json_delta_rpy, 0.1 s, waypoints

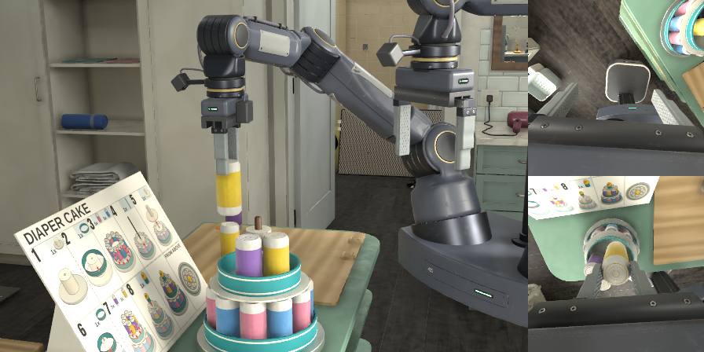R 567 -181 316, 0 0 -100, -75 -67 0, 40. L 416 162 375, 0 0 -100, 0 -100 0, 110. Base. Camera 1102 884 576, -48 -85 -23, -87 50 -2

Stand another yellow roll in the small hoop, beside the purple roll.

{"right": {"position": {"x": 18.4, "y": 45.5, "z": -2.5}, "rotation": {"roll": -0.1, "pitch": -0.5, "yaw": 0.1}, "grip": 0.30}, "left": {"position": {"x": 0.1, "y": 0.7, "z": -0.2}}, "base": {"forward": -0.3, "left": -0.2, "turn_left": 0.0}}
